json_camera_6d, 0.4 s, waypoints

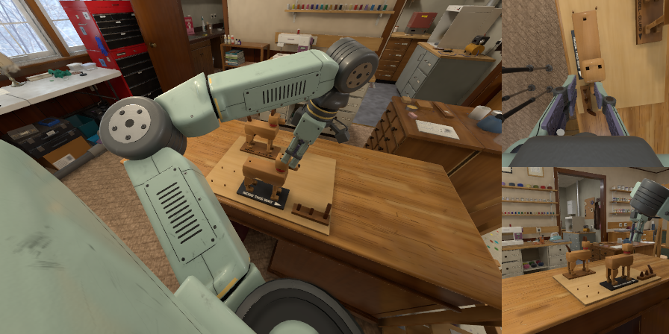R 122 -32 487, -20 60 78, 52 -60 60, 31. Base. Head 34 45. Camera 582, 0 -71 -71
{"arm": {"position": [0.122, -0.032, 0.487], "rotation": [-0.828, -0.526, 0.195, 0.525, -0.604, 0.601], "gripper": 0.031}, "base": [0.000, 0.000, 0.000], "head": [0.589, 0.783]}

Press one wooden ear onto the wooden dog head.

{"arm": {"position": [0.172, 0.032, 0.494], "rotation": [-0.406, -0.734, 0.545, 0.912, -0.288, 0.292], "gripper": 0.026}, "base": [0.000, 0.000, 0.000], "head": [0.589, 0.783]}
